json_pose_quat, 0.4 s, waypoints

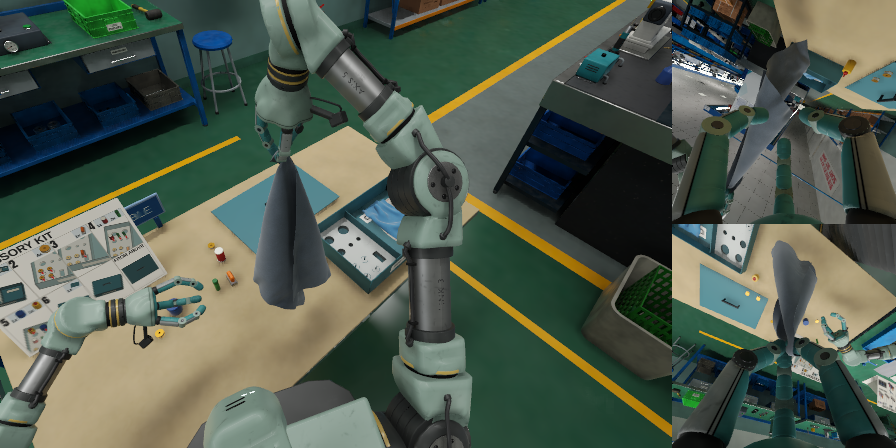R 520 -118 661, 18 11 -98, -43 90 3, 0, tips 0 -5 148, 8 5 149, -6 4 149. L 485 119 288, 8 -95 -30, 48 31 -82, 41, tips 0 28 147, 24 -14 146, -25 -14 146. Base. Camera 14 -30 1062, 59 -25 -77, -33 -94 5
{"right": {"position": [0.520, -0.118, 0.661], "rotation": [0.099, -0.216, 0.971, 0.036], "gripper": 0.000, "thumb": [0.000, -0.005, 0.148], "index": [0.008, 0.005, 0.149], "middle": [-0.006, 0.004, 0.149]}, "left": {"position": [0.485, 0.119, 0.288], "rotation": [0.178, 0.177, 0.788, -0.562], "gripper": 0.041, "thumb": [0.000, 0.028, 0.147], "index": [0.024, -0.014, 0.146], "middle": [-0.025, -0.014, 0.146]}, "base": [0.000, 0.000, 0.000]}

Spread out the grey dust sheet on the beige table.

{"right": {"position": [0.520, -0.119, 0.661], "gripper": 0.009, "thumb": [0.000, 0.010, 0.140], "index": [-0.010, -0.006, 0.136], "middle": [0.013, -0.007, 0.136]}, "left": {"position": [0.485, 0.118, 0.288], "thumb": [0.000, 0.029, 0.147], "index": [0.025, -0.015, 0.147], "middle": [-0.025, -0.014, 0.147]}}
